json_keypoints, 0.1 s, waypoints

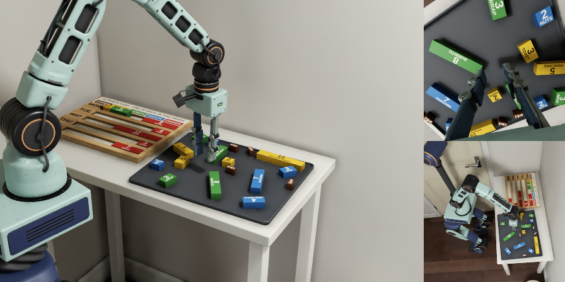R 485 -84 76, 0 1 -100, -2 100 1, 35. Base. Camera -548 -1069 845, 65 60 -46, 69 -73 1
{"arm": {"points": [484.8, -85.3, 195.9, 485.3, -111.6, 75.6, 484.3, -56.5, 76.2]}, "base": [0.0, 0.0, 0.000]}

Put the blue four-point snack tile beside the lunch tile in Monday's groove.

{"arm": {"points": [472.4, -161.3, 195.9, 464.4, -186.7, 75.7, 479.4, -133.7, 76.1]}, "base": [-0.1, 0.0, 0.000]}
